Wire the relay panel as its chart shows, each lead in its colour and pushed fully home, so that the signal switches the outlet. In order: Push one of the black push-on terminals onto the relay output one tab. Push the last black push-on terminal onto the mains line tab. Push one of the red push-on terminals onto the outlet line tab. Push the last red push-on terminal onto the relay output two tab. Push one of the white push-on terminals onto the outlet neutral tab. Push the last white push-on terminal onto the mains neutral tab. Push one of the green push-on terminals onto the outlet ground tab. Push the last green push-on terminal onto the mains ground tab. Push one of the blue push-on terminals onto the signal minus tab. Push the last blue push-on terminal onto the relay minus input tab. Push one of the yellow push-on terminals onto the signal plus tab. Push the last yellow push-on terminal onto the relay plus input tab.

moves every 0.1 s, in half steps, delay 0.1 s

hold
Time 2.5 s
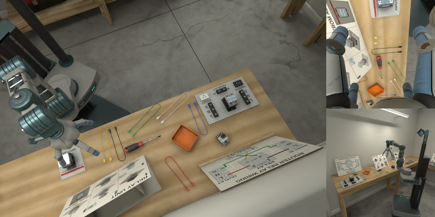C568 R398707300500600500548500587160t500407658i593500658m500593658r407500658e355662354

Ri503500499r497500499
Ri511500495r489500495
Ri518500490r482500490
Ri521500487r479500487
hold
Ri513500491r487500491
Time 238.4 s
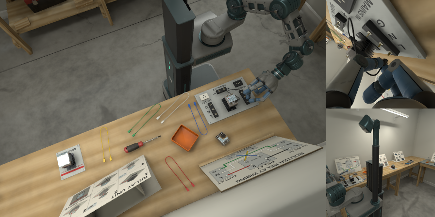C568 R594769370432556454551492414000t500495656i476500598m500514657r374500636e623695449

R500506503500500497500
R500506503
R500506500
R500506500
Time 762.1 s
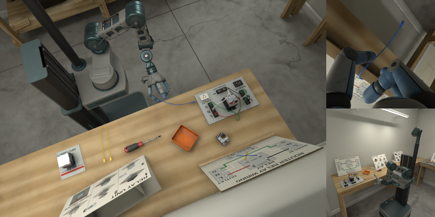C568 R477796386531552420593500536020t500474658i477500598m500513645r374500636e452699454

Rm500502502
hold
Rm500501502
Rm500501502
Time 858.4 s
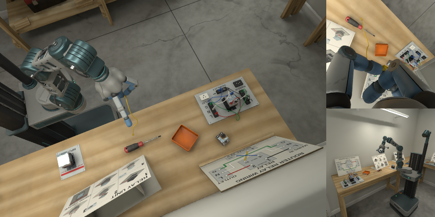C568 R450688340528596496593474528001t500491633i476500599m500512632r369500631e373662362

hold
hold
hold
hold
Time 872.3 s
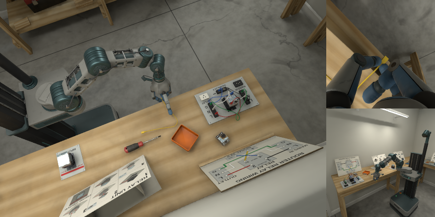C568 R477785380501596472592510537001t500490657i476500599m500509655r373500635e415691383

R496482501502500496500
R493472501501502494500
R491462505502502493500e474480487
R491458505502502493500
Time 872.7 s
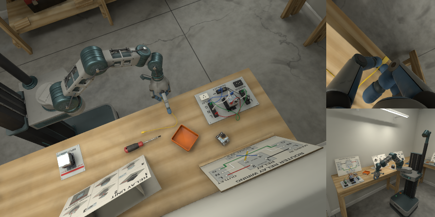C568 R476780381504596473593507537001t500491657i476500599m500510655r373500635e413689382

R488454502504500492500
R486450501505500491500
R480442501512498486500
R472434500519496482500
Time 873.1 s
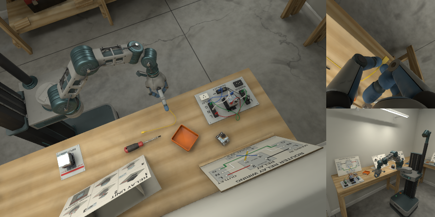C568 R474770381511596476593499537001t500491657i476500599m500510655r373500635e406682379

R463426496525494477500
R458418495530490474500
R455414498532488472500
R453414499532488472500
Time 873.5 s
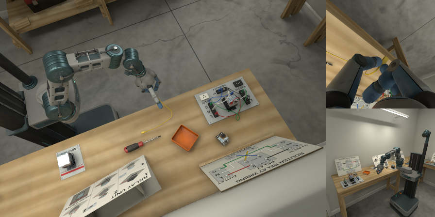C568 R467755381529596495588475540001t500491657i476500599m500510655r373500635e387670364

R454416503531492475500
R455416508528498483500
R456418515521504494500
R456420525514512504500
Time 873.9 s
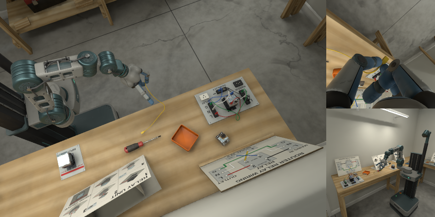C568 R457737383544589514581454536001t500491657i476500599m500510655r373500635e364663351

R457422529512516511500
R456422532509520518500
R458422534508522519500
R457420536505522519500
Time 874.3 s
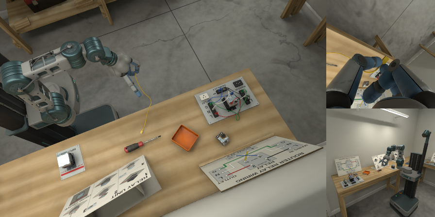C568 R448720388538591516589459521001t500491657i476500599m500510655r373500635e357662349

R458424534505520519500
R461428528505520516500
R469442522504518515500
R478458520502512512500
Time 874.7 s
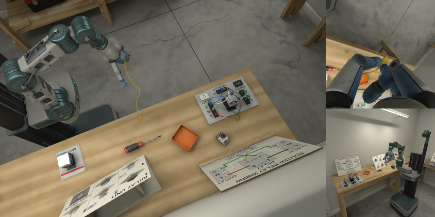C568 R439705395530594515595468506001t500491657i476500599m500510655r373500635e357662352

R487476513501506507500
hold
hold
hold
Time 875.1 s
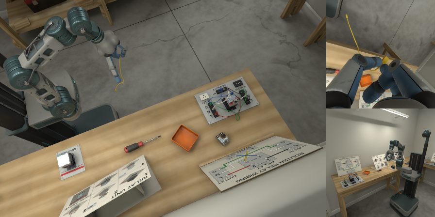C568 R436700397527595515596472502001t500491657i476500599m500510655r373500635e359662354

R501500502
hold
hold
hold
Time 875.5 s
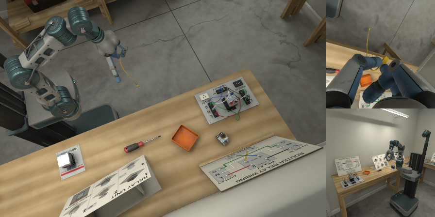C568 R436700397527595514596473502001t500491657i476500599m500510655r373500635e359662355

hold
hold
hold
hold
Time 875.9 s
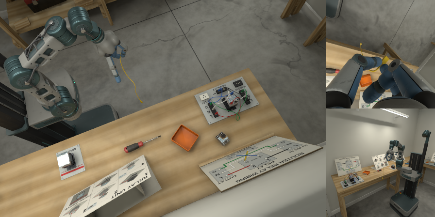C568 R436700397527595514596473502001t500491657i476500599m500510655r373500635e359662355

hold
hold
hold
hold
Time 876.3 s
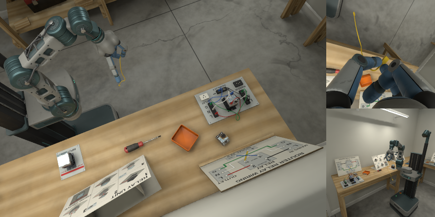C568 R436700397527595514596473502001t500491657i476500599m500510655r373500635e359662355

hold
hold
hold
hold
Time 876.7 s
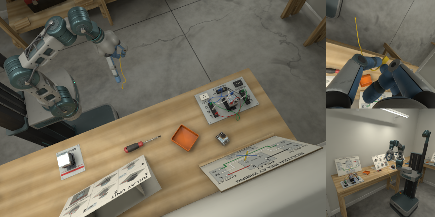C568 R436700397527595514596473502001t500491657i476500599m500510655r373500635e359662355

hold
B505500500
B517500500
B532500500
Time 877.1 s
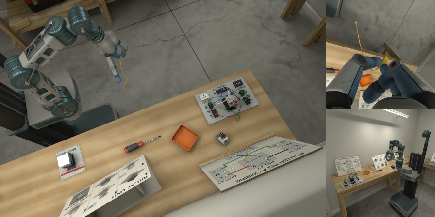C568 R437700397527595514596472502001t500491657i476500599m500510655r373500635e360662355

R505504503 B544500500
B551500501
B551500501
B545500501
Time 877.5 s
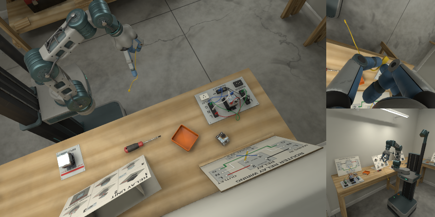C568 R456700405527595514596473502001t500491657i476500599m500510655r373500635e377662361

B534500501
B518500501
hold
B501500499
